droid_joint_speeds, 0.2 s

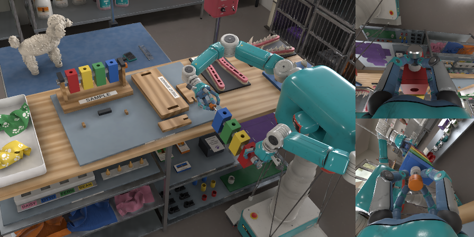R joints 61 83 -65 91 -3 71 -87, 448 -272 179, -7 98 -17, -18 -18 -97, 37, tips 0 -25 123, 25 0 124, 0 25 123, -25 0 123. L joints 111 49 -92 106 -65 59 123, 425 52 133, 3 -29 -96, 65 73 -20, 36, tips 0 9 121, 10 0 122, 0 -40 123, -39 0 122. Torso joints 389. Base. Camera 1200 731 1256, -36 -63 -69, -89 45 6

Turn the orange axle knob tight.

[-0.24, -0.05, 0.37, -0.01, -0.16, 0.02, -1.91, 0.70, 0.000, 0.000, 0.000, 0.000, 0.000, 0.000, 0.000, 0.000, 0.000, 0.000, 0.000, 0.000, 0.02, 0.00, 0.01, 0.00, 0.01, 0.02, 0.00, 0.83, 0.000, 0.000, 0.000, 0.000, 0.000, 0.000, 0.000, 0.000, 0.000, 0.000, 0.000, 0.000, -0.007, 0.000, 0.000, 0.00]
